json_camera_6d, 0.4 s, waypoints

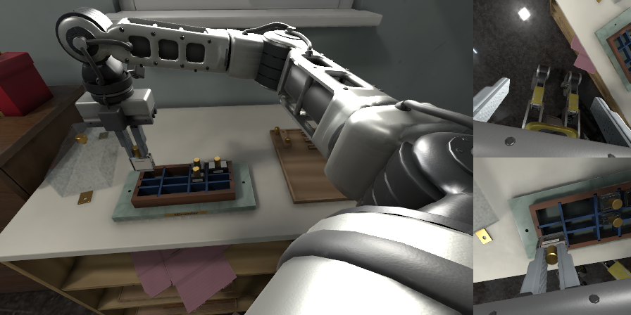R -207 -16 429, -1 74 67, 99 -7 8, 15. L -299 -10 82, 0 74 67, 69 -48 53, 110. Base. Head -46 42. Camera 426, 0 -74 -67
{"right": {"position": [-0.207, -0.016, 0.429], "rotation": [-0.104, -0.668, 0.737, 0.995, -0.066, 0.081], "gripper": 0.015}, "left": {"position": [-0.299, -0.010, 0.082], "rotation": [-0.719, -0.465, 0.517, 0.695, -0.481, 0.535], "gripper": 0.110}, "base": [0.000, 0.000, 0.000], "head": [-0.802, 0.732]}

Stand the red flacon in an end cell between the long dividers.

{"right": {"position": [-0.207, 0.002, 0.446], "rotation": [-0.104, -0.668, 0.737, 0.995, -0.066, 0.081], "gripper": 0.000}, "left": {"position": [-0.299, -0.009, 0.082], "rotation": [-0.719, -0.464, 0.517, 0.695, -0.481, 0.535], "gripper": 0.110}, "base": [0.000, 0.000, 0.000], "head": [-0.800, 0.732]}
